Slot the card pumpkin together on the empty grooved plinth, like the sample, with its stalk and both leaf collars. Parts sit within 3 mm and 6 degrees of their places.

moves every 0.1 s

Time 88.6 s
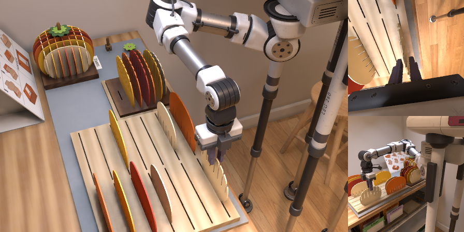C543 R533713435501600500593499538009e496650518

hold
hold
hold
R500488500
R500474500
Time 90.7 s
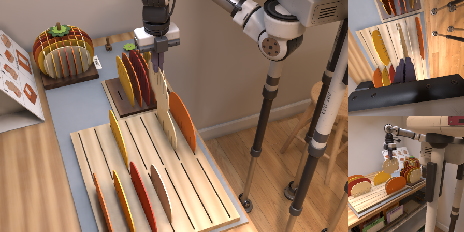C543 R491675486500600500593500537002e514642571

R465492546e519498522
R465493546e521492519
R465492546e517493515
R465492546
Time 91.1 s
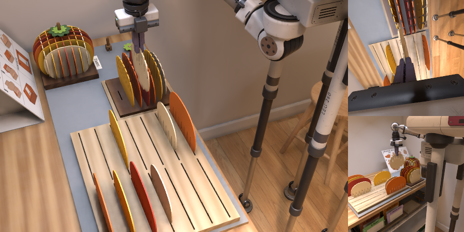C543 R477672504500600499593500537002e521641579

R464496545
R465502545e508499507
R467513542e509497507
R471524538e506505508
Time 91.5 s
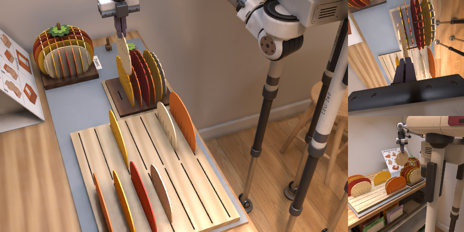C543 R462673522500600499593500537002e525641583

R478539529e502518510
R485550519
R493556509
R498554503
